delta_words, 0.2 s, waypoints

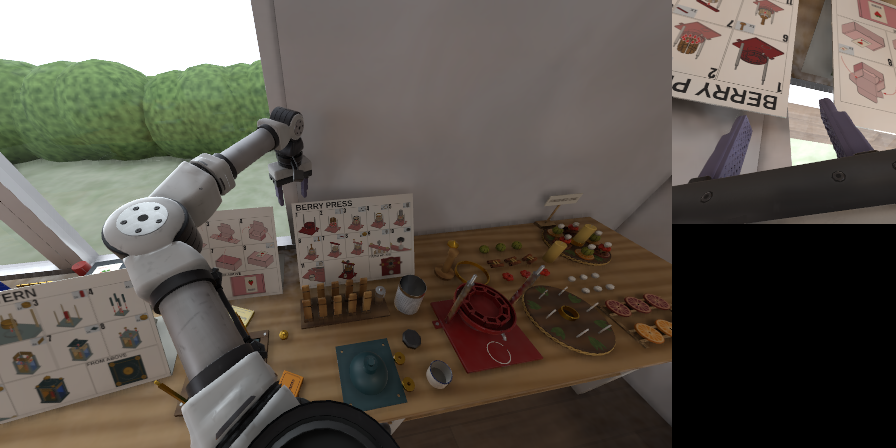R -134 370 592, -8 99 13, -81 1 -59, 68. Base. Head -7 39. Camera 674, 0 63 78, 100 0 0

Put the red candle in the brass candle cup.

R right 0 B500530501 E499500
